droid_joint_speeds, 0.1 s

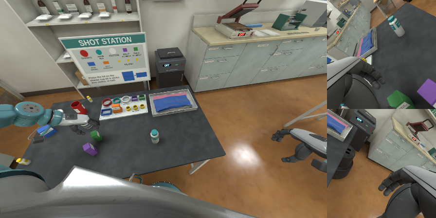R joints 12 111 -35 139 39 -37 75, 357 -377 203, 0 0 -100, 100 -1 0, 62, tips 15 8 124, 21 86 125, 4 85 125. L joints 37 102 -75 110 142 -25 -83, 301 442 107, 1 -1 -100, -68 73 -1, 49, tips 15 -14 125, 21 -79 126, 4 -79 125. Torso joints 359. Base. Camera 125 17 609, 61 14 -78, 22 -98 0

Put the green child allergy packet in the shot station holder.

[0.00, 0.00, 0.00, 0.00, 0.00, 0.00, 0.00, 0.35, 0.000, 0.000, 0.000, 0.000, 0.000, 0.000, 0.000, 0.000, 0.000, 0.01, 0.00, -0.01, 0.00, 0.00, 0.00, 0.00, 0.49, 0.000, 0.000, 0.000, 0.000, 0.000, 0.000, 0.000, 0.000, 0.000, 0.000, 0.000, 0.000, 0.00]
